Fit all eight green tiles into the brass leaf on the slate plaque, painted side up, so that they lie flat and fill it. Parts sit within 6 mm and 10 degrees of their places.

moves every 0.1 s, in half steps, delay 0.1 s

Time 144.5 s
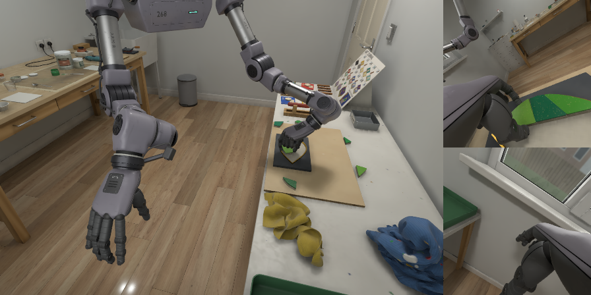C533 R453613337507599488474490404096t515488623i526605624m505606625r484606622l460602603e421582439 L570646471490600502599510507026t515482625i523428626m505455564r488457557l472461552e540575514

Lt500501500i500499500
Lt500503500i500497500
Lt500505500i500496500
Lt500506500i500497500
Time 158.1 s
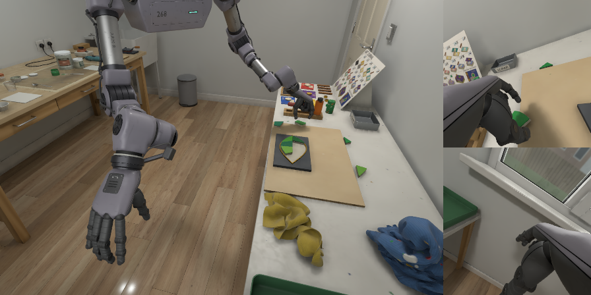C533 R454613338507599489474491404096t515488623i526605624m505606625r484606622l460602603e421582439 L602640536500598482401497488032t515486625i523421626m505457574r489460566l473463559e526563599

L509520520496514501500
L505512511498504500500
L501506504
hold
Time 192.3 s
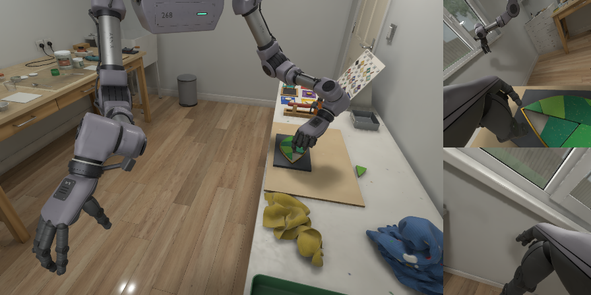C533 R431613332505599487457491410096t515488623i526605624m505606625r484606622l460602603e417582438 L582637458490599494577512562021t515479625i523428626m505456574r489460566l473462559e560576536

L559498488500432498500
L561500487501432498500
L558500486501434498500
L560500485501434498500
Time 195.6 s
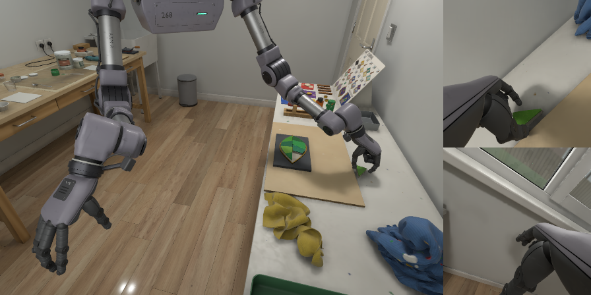C533 R431613332505599487457490410096t515488623i526605624m505606625r484606622l460602603e417582438 L638650445502600499407502538025t514482625i523428626m505456574r489460566l473462559e556577506

L511504493500500498500t501496499
L509500494
L505498497
Lt500501500
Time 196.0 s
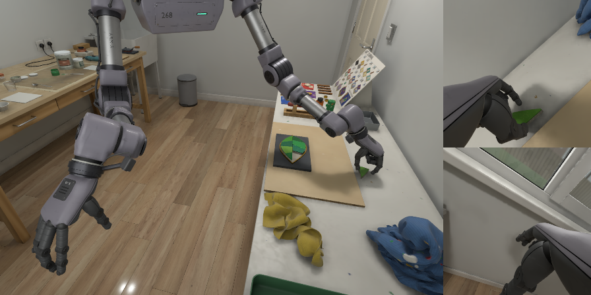C533 R431613332505599487457490410096t515488623i526605624m505606625r484606622l460602603e417582438 L640650444503600499407503538021t515478624i523428626m505456574r489460566l473462559e557576503

L499498502
L493498504
L491498504
L493496504
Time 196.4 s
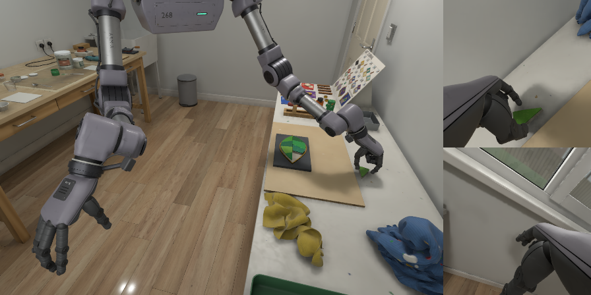C533 R431613332505599487457490410096t515488623i526605624m505606625r484606622l460602603e417582438 L639650445503600499407503538022t515479624i523428626m505456574r489460566l473462559e556577505

hold
hold
hold
L500502500
L500506500
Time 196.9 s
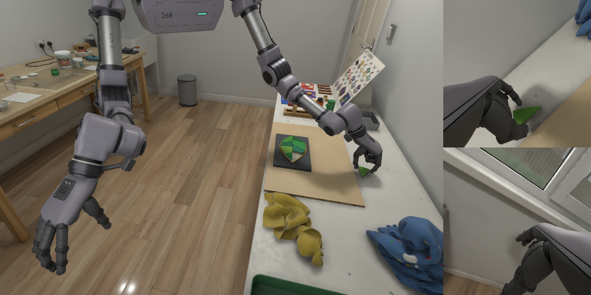C533 R431613332505599487457490410096t515488623i526605624m505606625r484606622l460602603e417582438 L639649445503600499407503538022t515479624i523428626m505456574r489460566l473462559e556577506

L500508498500498500500
L500510498t500499500i500502500
L500510500t500496500i499505500
hold
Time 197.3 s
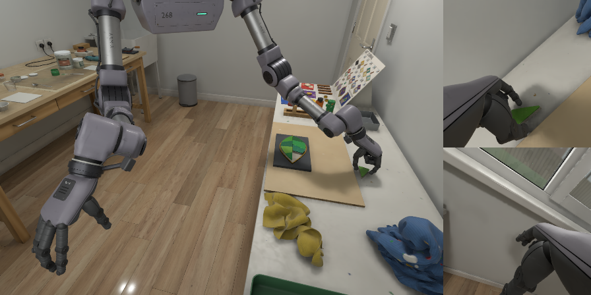C533 R431613332505599487457490410096t515488623i526605624m505606625r484606622l460602603e417582438 L639651445503600499407503537020t515478624i523430626m505456574r489460566l473462559e556577504

Lt500496500i499505500
Lt500496500i499506500
hold
Lt500500501
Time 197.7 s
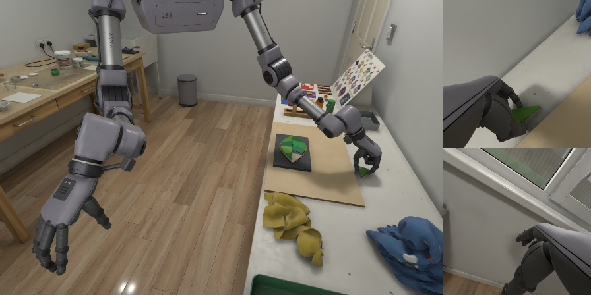C533 R431613332505599487457490410096t515488623i526605624m505606625r484606622l460602603e417582438 L639651445503600499407503537013t515475624i522436626m505456574r489460566l473462559e556577504

Lt501497499i500504498r500500499
L500502500t501492498i499508497m500500497r500500497l500500498
Lt501489497i499509497
Li499510497m500500497r500500497l500500497
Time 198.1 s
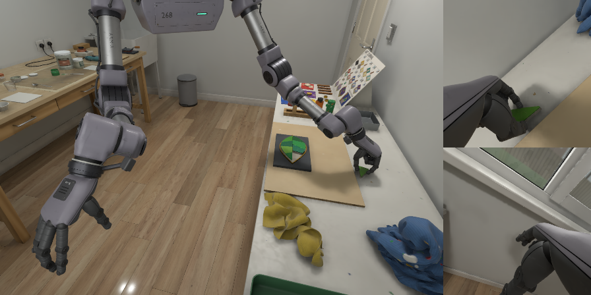C533 R431613332505599487457490410096t515488623i526605624m505606625r484606622l460602603e417582438 L639652445503600499407503537012t515474624i522437625m505456572r489460564l473462558e556577504

L500498500m500500497r500500497
L500494500t502492498i499509497m500500497l500500498
L500490500t502492499i499508498m500500497r500500497l500500498
L500484500t502493499m500500497r500500497l500500498
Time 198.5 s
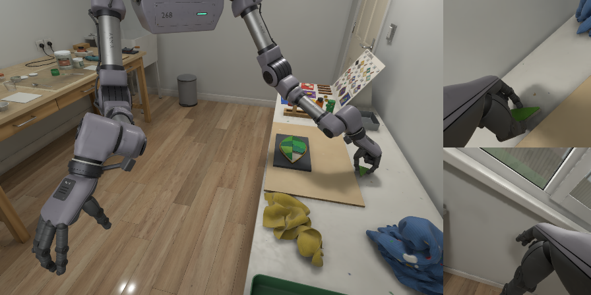C533 R431613332505599487457490410096t515488623i526605624m505606625r484606622l460602603e417582438 L639651445503600499407503537012t514474624i522437625m505456568r489460561l473462555e556577504

L498476500m500500497l500499498
L489456505i500507498m500500497r500499497l500499498
L471438509m500500497l500499498
L439448519m500499498r500499499
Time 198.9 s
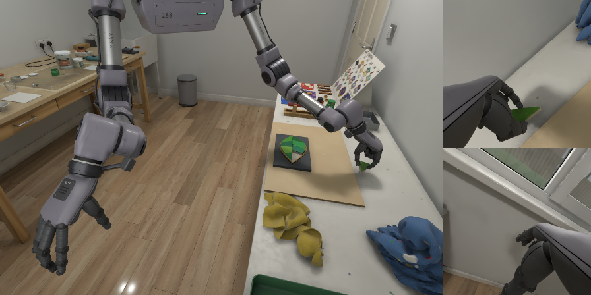C533 R431613332505599487457491410096t515488623i526605624m505606625r484606622l460602603e417582438 L636642446503600499407503537012t514474624i522437626m505456565r488459557l473461553e554579512

L410468528500498502500r500499500l500499499
L389486533
L381496535500498500500
L377502536500498500500
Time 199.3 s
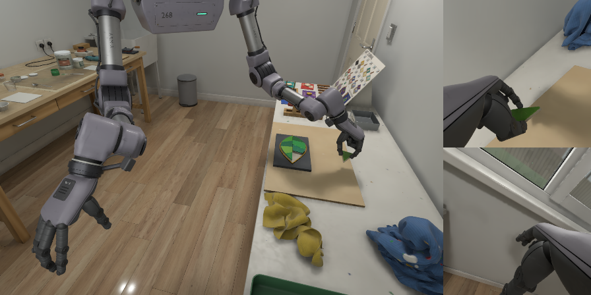C533 R431613332505599487457491410096t515488623i526605624m505606625r484606622l460602603e417582438 L615637452503600499407504536013t514474624i522437626m505455564r488458557l472461552e540586526

L375504536500496502500
L381502535
L383502534
L402508530500498500500
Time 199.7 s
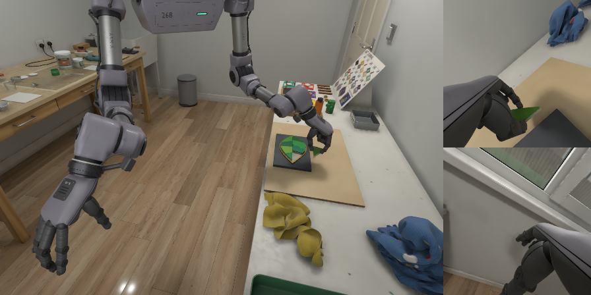C533 R431613332505599487457491410096t515488623i526605624m505606625r484606622l460602603e417582438 L589637459503600499406503534013t514474624i522437626m505455564r488458557l472461552e518589536

L423514523
L457516510
L481518505
L494514501
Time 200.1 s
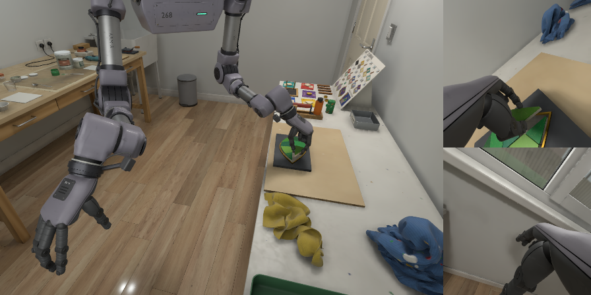C533 R431613332505599487457490410096t515488623i526605624m505606625r484606622l460602603e417582438 L578640463503600499406504533013t514474624i522437626m505455564r488458557l472461552e506588538

L498508500
L500504500
hold
hold
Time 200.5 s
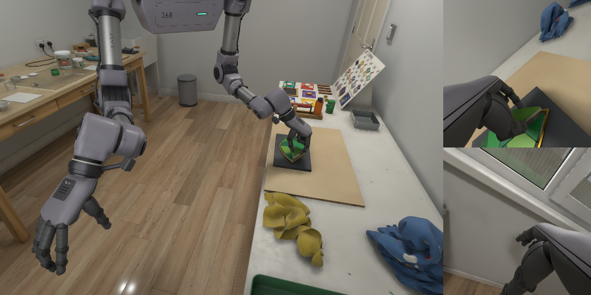C533 R431613332505599487457490410096t515488623i526605624m505606625r484606622l460602603e417582438 L578641463503600499406503533013t514474624i522437626m505455564r488458557l472461552e506588538

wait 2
L500504500500496500500
L500510500500492502500
L501512498504494507500
L503510497507498511500
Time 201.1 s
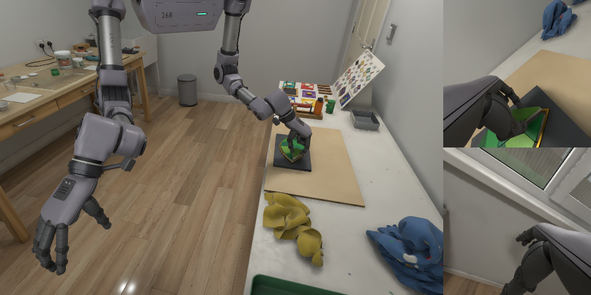C533 R431613332505599487457490410096t515488623i526605624m505606625r484606622l460602603e417582438 L578643463501600500404501530013t514474624i522437626m505455564r488458557l472461552e507588536

L504506501507500513500
L501504504507500513500
L501504504510500516500
L504504499511500520500
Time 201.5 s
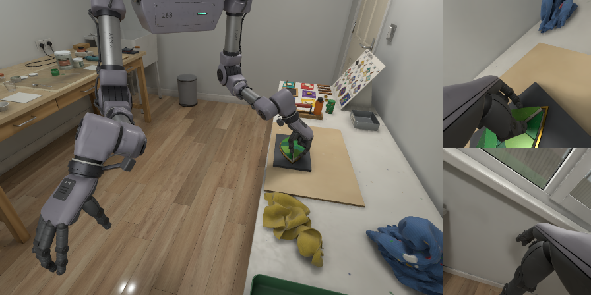C533 R431613332505599487457490410096t515488623i526605624m505606625r484606622l460602603e417582438 L578644463491599506405490529013t514474624i522437626m505455564r488458557l472461552e511589534

L505502497508500515500
hold
L500502498
Lt501495499i499504499
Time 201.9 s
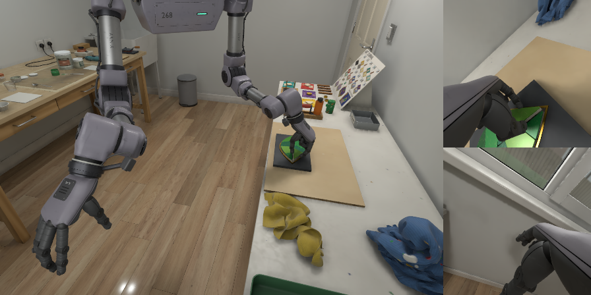C533 R431613332505599487457490410096t515488623i526605624m505606625r484606622l460602603e417582438 L578645463484598509406482529013t514474624i522437626m505455564r488458557l472461552e515589532

Lt501498500i500501500
Lt500501500i500499500
hold
Lt500501500
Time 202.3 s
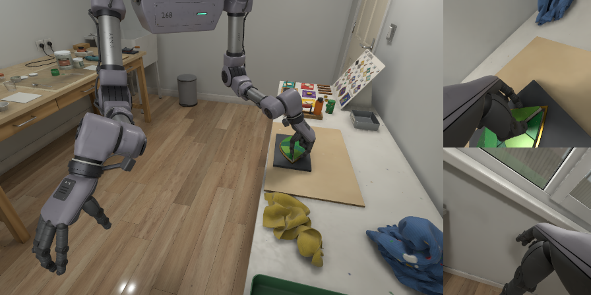C533 R431613332505599487457490410096t515488623i526605624m505606625r484606622l460602603e417582438 L578645463484598509406483529015t514475624i522435626m505455564r488458557l472461552e515589532

Lt500501500i500499500
Lt500503500i500497500
Li500496500
Lt500502500i500496500m500501505r500501504l500501504
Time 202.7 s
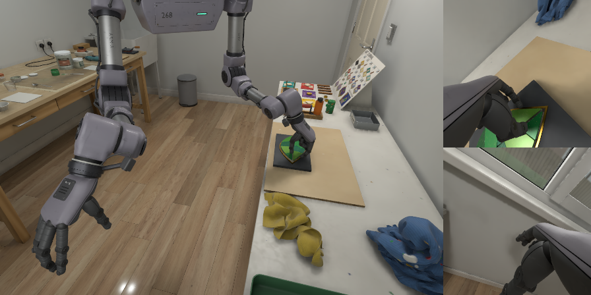C533 R431613332505599487457490410096t515488623i526605624m505606625r484606622l460602603e417582438 L578645463485598509406483529018t514478624i522433626m505455564r488458557l472461552e515589532

Lt500499500m500500506r500502506l500502505
Lm500500506r500502506l500502505
Li500499500m500500506r500501505l500501504
hold
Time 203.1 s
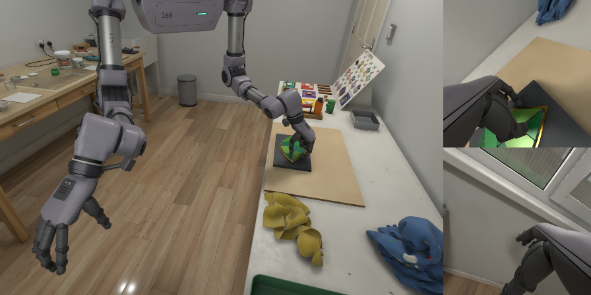C533 R431613332505599487457490410096t515488623i526605624m505606625r484606622l460602603e417582438 L578645463484598509406483529018t514477624i522431626m505456571r489460564l473463557e515589532

Lr500500502l500500502
hold
L500498500m500500501r500500501
L500494500
L500490500
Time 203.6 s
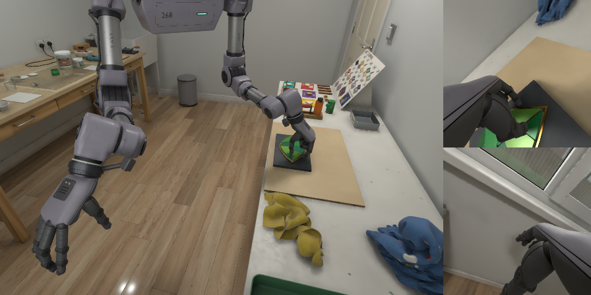C533 R431613332505599487457490410096t515488623i526605624m505606625r484606622l460602603e417582438 L578644463485598509406483529018t515477624i523430626m505456574r489460566l473463559e515589532

L500484500
L500480500t500501500i500499500
L500476502t500505500i500495500
L501472504500500498500t501508500i501492500
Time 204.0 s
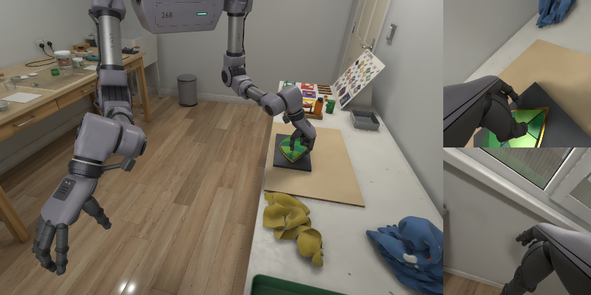C533 R431613332505599487457490410096t515488623i526605624m505606625r484606622l460602603e417582438 L578640463485598509406483529020t514478624i523429626m505456574r489460566l473463559e515589532

L508456517494500493500t501511500i501490500
L514438532489498488500t500512500i501489500
L518428551481498482500t500512500i501489500
L517424562475498473500t500512500i501489500
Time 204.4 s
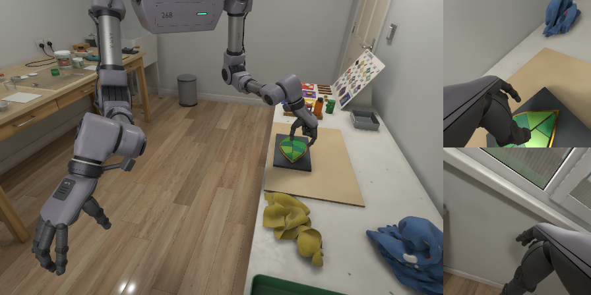C533 R431612332505599487457491410096t515488623i526605624m505606625r484606622l460602603e417582438 L581628469493600501404493529040t515491625i524416626m505456574r489460566l473463559e516587544

L507424564472498470500t500511500i501489500
L494428559470496468500t500511500i501489500
L477448551469496466500t500511499i501489499
L461470542469496466500t500510499i501490499
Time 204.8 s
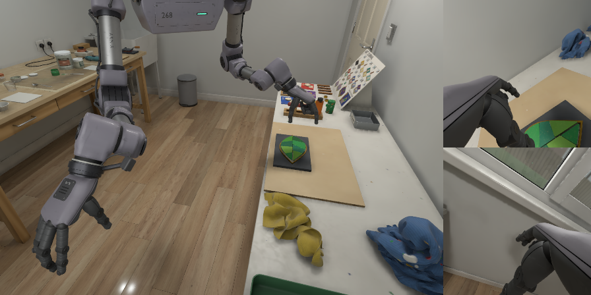C533 R431613332505599487457491410096t515488623i526605624m505606625r484606622l460602603e417582438 L581614480517597481406521525062t515505624i525401626m505456574r489460566l473463559e510578567

L444488534469498466500
L432498525470498468500t500504499
L419506515472500470500
L413510507473500474500
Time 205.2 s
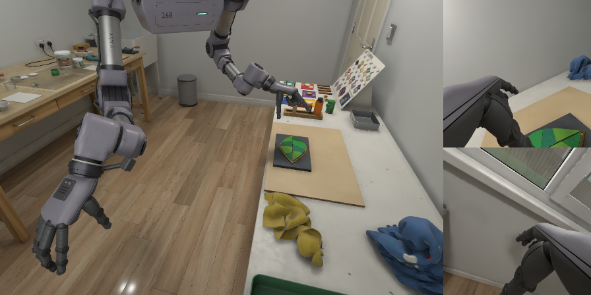C533 R431613332505599487457491410096t515488623i526605624m505606625r484606622l460602603e417582438 L569611485539584463413547516071t515512623i526395624m505456574r489460566l473463559e492567578

L420510503476502479500
L438508498484502485500
L464506496490502492500
L483504498
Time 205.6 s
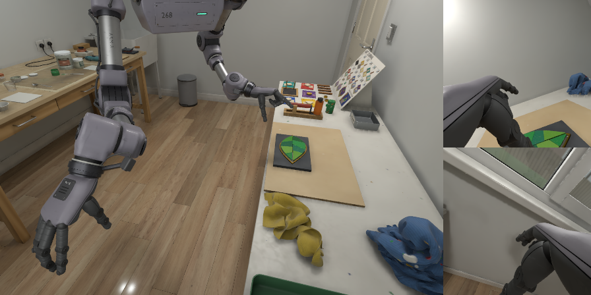C533 R431613332505599487457490410096t515488623i526605624m505606625r484606622l460602603e417582438 L556612485549574453420559509071t515512623i526395624m505456574r489460566l473463559e484562579

hold
hold
L500502500500500500500
hold
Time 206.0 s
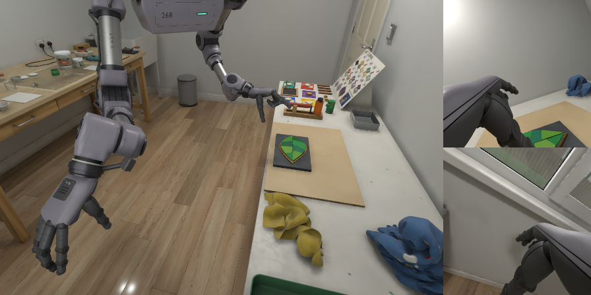C533 R431613332505599487457490410096t515488623i526605624m505606625r484606622l460602603e417582438 L556612485549573453420559509071t515512623i526395624m505456574r489460566l473463559e484562579

hold
hold
hold
hold
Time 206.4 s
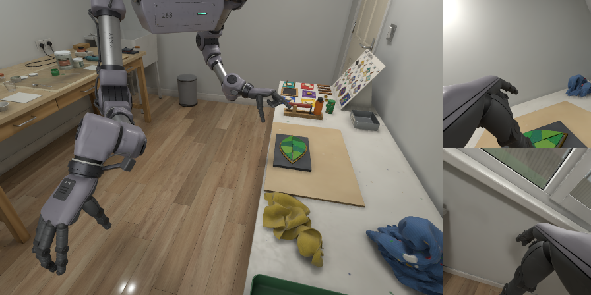C533 R431613332505599487457490410096t515488623i526605624m505606625r484606622l460602603e417582438 L556612485549573453420559509071t515512623i526395624m505456574r489460566l473463559e484562579

hold
hold
hold
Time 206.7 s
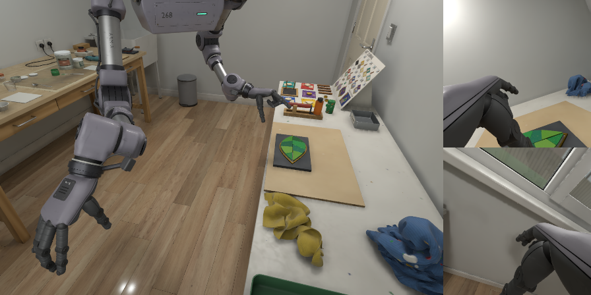C533 R431613332505599487457490410096t515488623i526605624m505606625r484606622l460602603e417582438 L556612485549573453420559509071t515512623i526395624m505456574r489460566l473463559e484562579

hold
hold
hold
hold
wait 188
done
